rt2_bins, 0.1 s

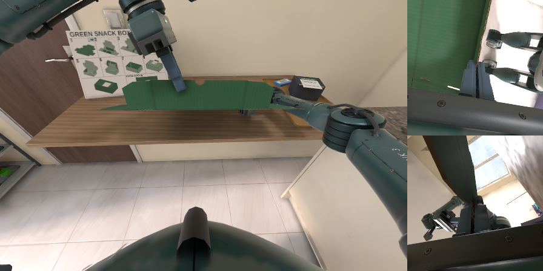R 585 -104 991, -19 98 7, -31 0 -95, 2. L 422 34 1128, -12 -34 -93, -99 1 12, 1. Base. Camera 112 -4 1260, 73 -3 -68, -5 -100 0

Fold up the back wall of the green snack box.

0 129 128 130 127 116 128 255 127 128 127 128 125 128 255 128 128 128
